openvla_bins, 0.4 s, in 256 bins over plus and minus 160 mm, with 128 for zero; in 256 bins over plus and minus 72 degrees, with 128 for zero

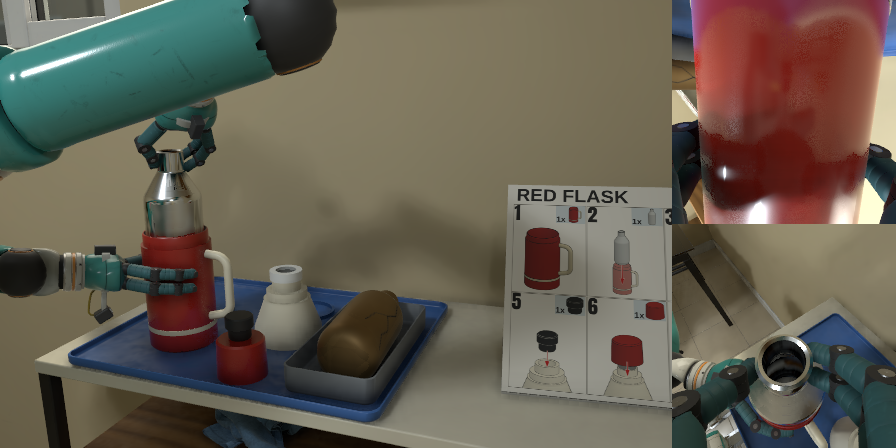R -260 -101 981, -40 56 73, 81 -14 56, 34, tips 0 -26 145, 12 25 146, -12 26 147. L -258 76 1028, 91 2 42, -41 -21 89, 104, tips 0 61 146, 12 -61 147, -12 -60 147. Base. Camera 431, -3 -97 -23

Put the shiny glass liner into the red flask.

129 172 139 128 128 129 38 128 128 128 128 128 128 128 128 128 128 128 128 128 128 128 179 128 128 128 128 128 128 128 128 128 128 128 128
